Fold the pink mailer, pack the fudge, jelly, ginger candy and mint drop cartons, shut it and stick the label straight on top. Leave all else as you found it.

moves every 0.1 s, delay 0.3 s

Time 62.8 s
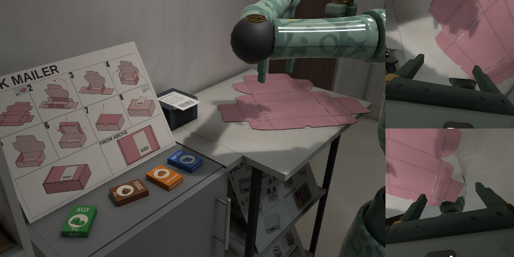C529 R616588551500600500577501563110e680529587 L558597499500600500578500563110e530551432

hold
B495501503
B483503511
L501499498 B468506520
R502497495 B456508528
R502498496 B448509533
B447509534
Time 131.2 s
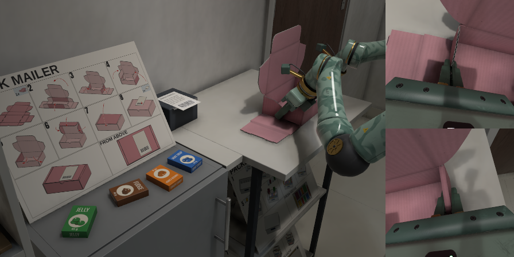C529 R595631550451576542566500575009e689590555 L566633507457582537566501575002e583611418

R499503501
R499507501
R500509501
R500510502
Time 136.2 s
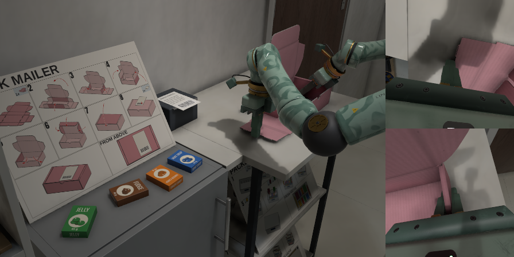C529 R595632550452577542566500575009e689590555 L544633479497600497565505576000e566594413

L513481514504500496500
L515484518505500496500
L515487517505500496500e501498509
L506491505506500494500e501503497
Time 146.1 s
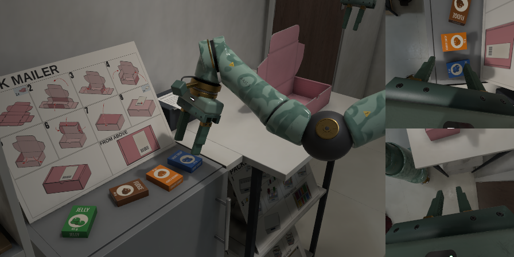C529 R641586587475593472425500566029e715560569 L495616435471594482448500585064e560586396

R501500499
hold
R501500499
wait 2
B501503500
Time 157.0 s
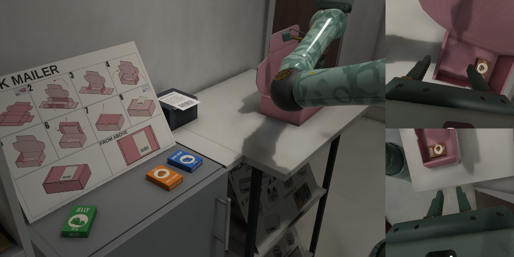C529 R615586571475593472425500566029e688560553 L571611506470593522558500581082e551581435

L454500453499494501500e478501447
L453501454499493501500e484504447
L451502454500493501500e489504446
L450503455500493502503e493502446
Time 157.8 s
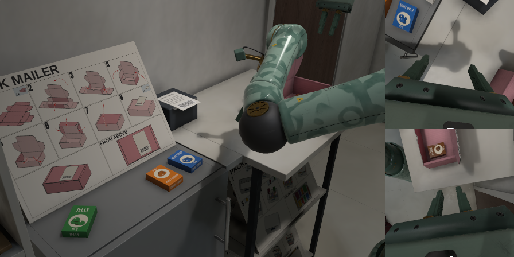C529 R615586571475593472425500566029e688560553 L531611467464592517543500590090e531580391

L452502457500493502500
L451502457500493502500
L451502457500493502500
L452502457501493502500
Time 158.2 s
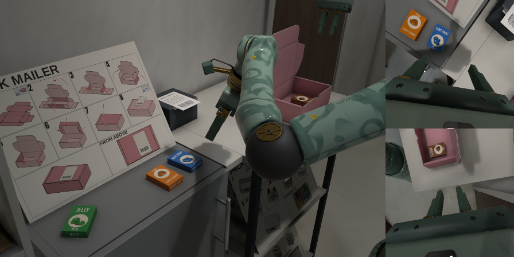C529 R615586571475593472425500566029e688560553 L510612449461591513534501594090e531578370

L451501457501493502500
L451501457501493502500
L451502457500493502500
L452502457500493502500
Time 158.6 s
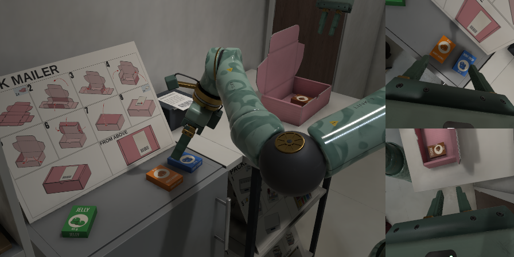C529 R615586571475593472425500566029e688560553 L490614430458590509524501597090e534574356

L452502457501493502500
L452502457501494502500
L451502457500493502500
L458501463500494502500
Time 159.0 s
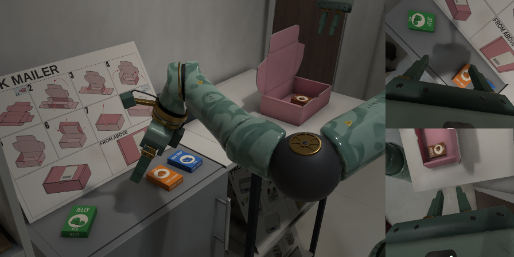C529 R615586571475593472425500566029e688560553 L469615412456589506514501599090e536571350

L477501479
L494500494500499501500
hold
hold
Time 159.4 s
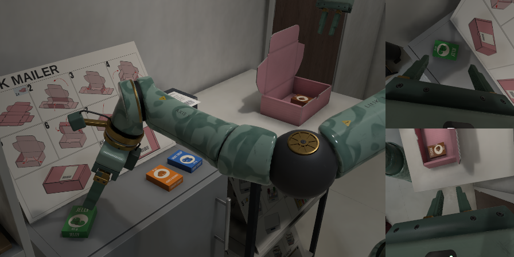C529 R614586571475593472425500566029e688560553 L449616394454589502505500600090e535571353

hold
L500500500
hold
L500499501
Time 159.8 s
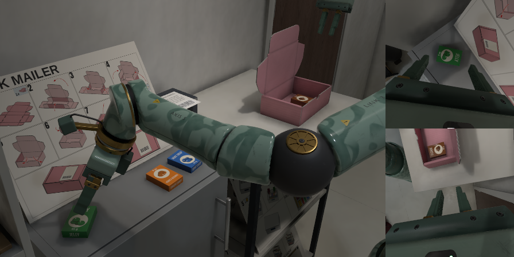C529 R615586571475593472425500566029e688560553 L447616393453588502504500600090e535571353

hold
hold
L496511500
L492523500
L490529501
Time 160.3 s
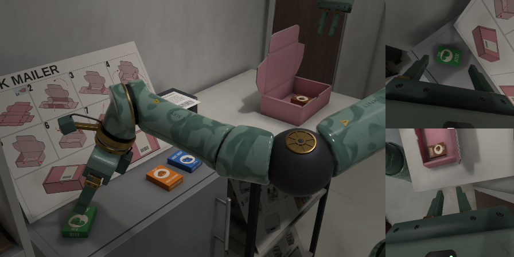C529 R615586571475593472425500566029e688560553 L447616393453588502504500600090e534571354

L490527501
L493524501
L495520500
L498514500
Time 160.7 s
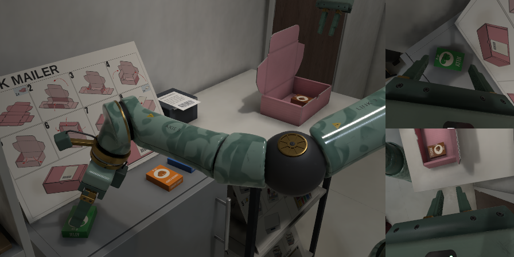C529 R614586571475593472425500566029e688560553 L443625393453588502504500600090e534574358

L500507500
L501503500
hold
hold
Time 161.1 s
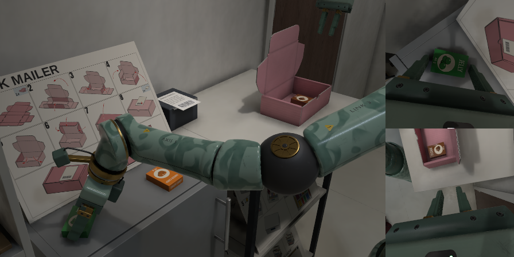C529 R614586571475593472425500566029e688560553 L441633393453588502504500600090e533578362

L500499500500500500478
hold
hold
hold
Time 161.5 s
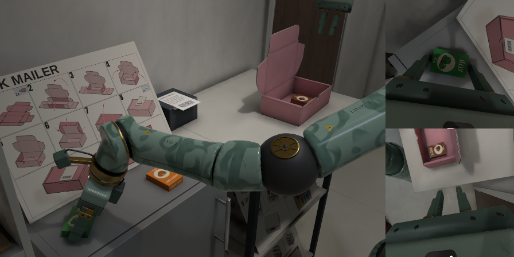C529 R615586571475593472425500566029e688560553 L442633393453588502504500600089e533578363

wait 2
L503475502
L508452506500501500500
L523455518500504500497
L538473530500506500496
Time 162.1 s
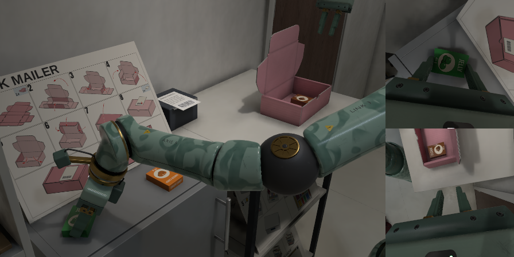C529 R615586571475593472425500566029e688560553 L442633393453588501504500600069e533578363

L546488538500507499500
L546494538500507499500
L529497524
hold
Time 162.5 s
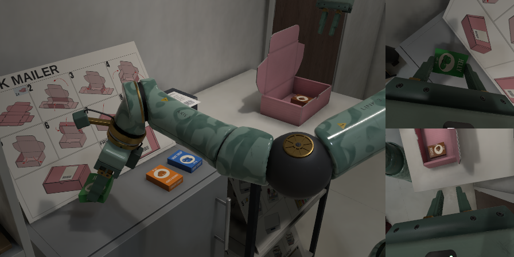C529 R615586571475593472425500566029e688560553 L450617401452588504509501600066e535573355

L501500500
hold
hold
hold
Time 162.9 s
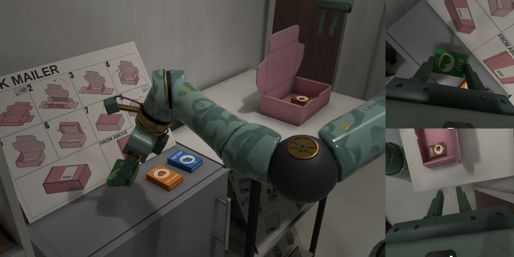C529 R615586571475593472425500566029e688560553 L462616411453588506515501599066e536573352

hold
hold
hold
hold
hold
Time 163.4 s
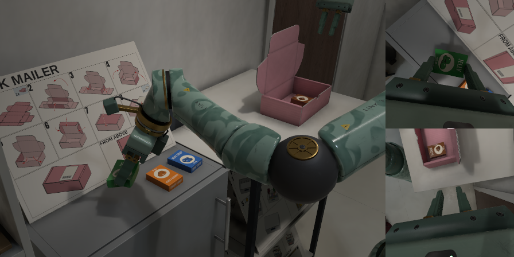C529 R615586571475593472425500566029e688560553 L462616411453588507515500599066e536573352

hold
hold
hold
hold
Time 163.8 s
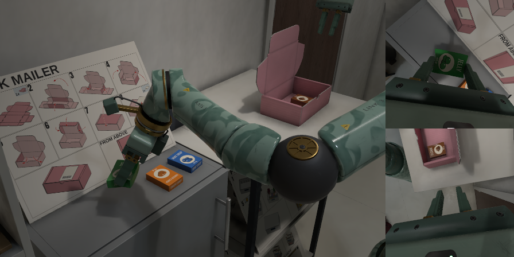C529 R615586571475593472425500566029e688560553 L462616411454588507515500599066e536573352

hold
hold
L500499500500500500503
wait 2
L501500500500500500497
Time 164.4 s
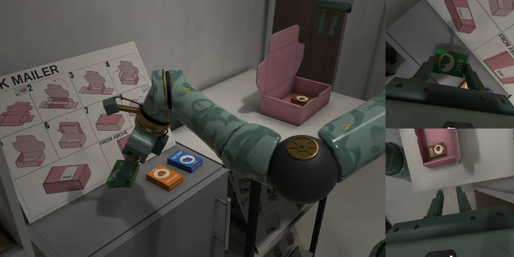C529 R615586571475593472425500566029e688560553 L462616411454588507515500599066e536573352

L510499507500501500500
L529497523500504500490
L544495535500507500500
L550495540500508500509
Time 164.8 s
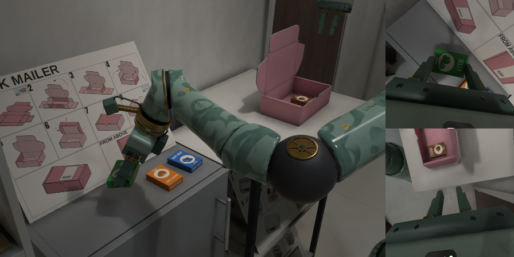C529 R615586571475593472425500566029e688560553 L462616411454588506515500599068e536573353

L550495541500508500500
L550495542500508500500
L550495541500508499500
L550495541500508499500
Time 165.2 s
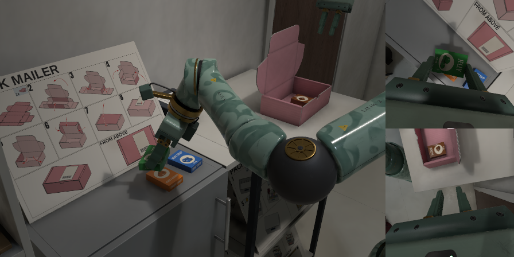C529 R615586571475593472425500566029e688560553 L481614426454588511524501597068e536574353

L549496540500508499500
L550496541500508499500
L550495541501508500500
L550495541501508500500
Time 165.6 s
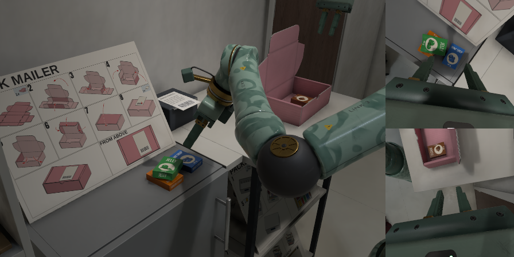C529 R615586571475593472425500566029e688560553 L501612443456588516535501594068e534578362

L549495539500507499500
L549495540500508499500
L549495541500508500500
L549496540500507500500e507500552
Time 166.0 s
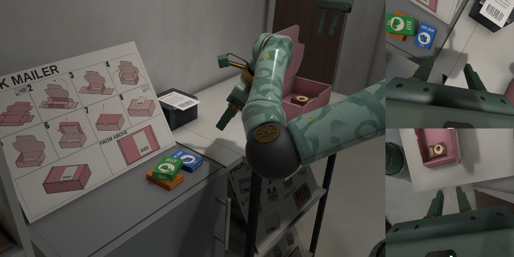C529 R615586571475593472425500566029e688560553 L522610460458588522546500589068e532582378

L548497541500507500500e512500553
L546498544500506499500e516500553
L544499546501505499500e521500553
L543501547501505500500e526501551
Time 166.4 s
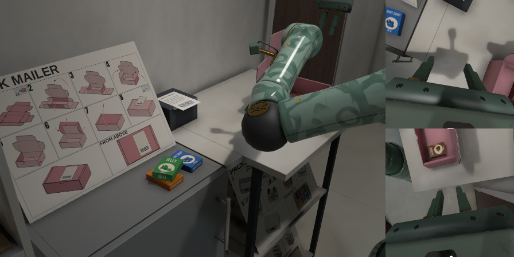C529 R615586571475593472425500566029e688560553 L543609478460588526555501584068e533582399

L542501546501505500500e530501548
L542501546501505500500e534501545
L540508544501504500500e537505539
L535521538501504499500
